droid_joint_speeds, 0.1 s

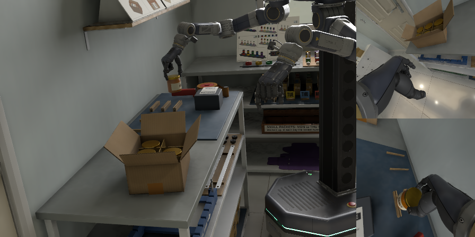R joints 47 75 -77 75 67 -62 10, 630 -248 171, 0 0 -100, 96 28 0, 38, tips 15 10 125, 14 81 125, 6 45 63, -10 42 56, -22 41 51. L joints 82 72 -67 87 63 -73 10, 500 497 210, 0 0 -100, -98 -22 0, 51, tips 15 -2 125, 15 -92 126, 6 -44 74, -10 -40 66, -21 -39 60. Torso joints 549. Base. Camera 1131 1729 668, -23 -91 -33, -95 28 -11

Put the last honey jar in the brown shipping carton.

[-0.55, 0.13, -0.01, -0.05, -0.13, -0.08, 0.45, 0.76, 0.000, 0.000, 0.000, 0.000, 0.000, 0.000, 0.000, 0.000, 0.000, 0.000, 0.000, 0.000, 0.000, 0.000, 0.000, 0.01, -0.02, -0.02, 0.01, -0.02, 0.02, 0.00, 0.46, 0.000, 0.000, 0.000, 0.000, 0.000, 0.000, 0.000, 0.000, 0.000, 0.000, 0.000, 0.000, 0.000, 0.000, 0.000, 0.012, 0.000, 0.000, 0.00]
